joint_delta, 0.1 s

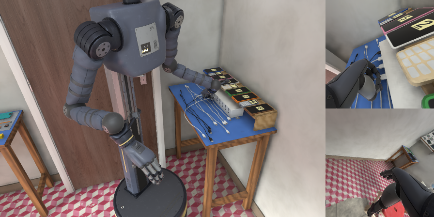R joints -28 13 17 131 29 -71 -14, 339 -301 209, 0 0 -100, 99 17 0, 96, tips 15 -12 123, 21 106 124, 4 106 125, -13 107 122, -28 104 102. L joints -21 16 24 80 -15 -86 138, 140 569 16, 5 22 -97, 89 -46 -6, 0, tips 15 -44 105, 19 -51 107, 7 -45 63, -10 -43 57, -22 -42 52. Torso joints 927. Base. Camera 752 -672 830, -55 64 -54, 78 62 -5

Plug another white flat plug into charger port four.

R498501502500503502499500t500500500i500500500m500500500r500500500l500500500 L490496497514499499495503t502513503i498488501m499501510r500502505l501502505 B500500500
